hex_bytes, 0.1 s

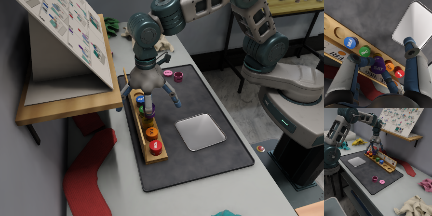R -50 534 576, 0 100 0, 8 0 -100, 32, tips 0 -25 156, 97 0 156, 0 26 156, -97 0 156. Base. Camera 650, -1 69 73, 100 1 0

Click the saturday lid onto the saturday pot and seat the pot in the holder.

7C56E47FD8007FF861E51800800800800800800800800800800800800800800800
